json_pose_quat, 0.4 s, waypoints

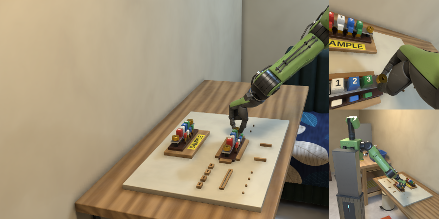R 270 -514 889, 7 -3 -100, 9 -100 4, 9, tips 13 30 124, 15 63 125, 7 44 63, -10 42 56. Base. Camera 1131 647 1491, -42 -84 -34, -89 46 -5
{"arm": {"position": [0.270, -0.514, 0.889], "rotation": [0.018, 0.998, 0.046, 0.037], "gripper": 0.009, "thumb": [0.013, 0.030, 0.124], "index": [0.015, 0.063, 0.125], "middle": [0.007, 0.044, 0.063], "ring": [-0.010, 0.042, 0.056]}, "base": [0.000, 0.000, 0.000]}

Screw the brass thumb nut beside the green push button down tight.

{"arm": {"position": [0.270, -0.513, 0.889], "rotation": [0.028, 0.990, -0.127, 0.061], "gripper": 0.000, "thumb": [0.017, 0.043, 0.120], "index": [0.017, 0.050, 0.121], "ring": [-0.010, 0.043, 0.056]}}
